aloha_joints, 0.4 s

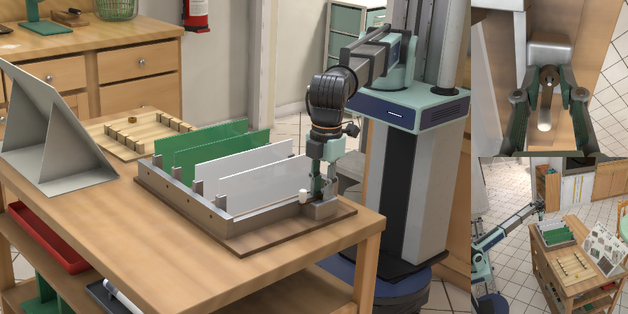R joints -30 96 186 186 0 -96 24, 764 419 71, 0 0 -100, -11 99 0, 23. Torso joints 588. Base. Camera 1710 1287 688, -58 -72 -39, -78 62 1
[-0.530, 1.668, 0.186, 0.186, 0.002, -1.668, 0.424, 0.24, 0.588, 0.000, 0.000, 0.000]

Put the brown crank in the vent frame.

[-0.530, 1.668, 0.186, 0.186, 0.002, -1.667, 0.424, 0.37, 0.588, 0.000, 0.000, 0.000]
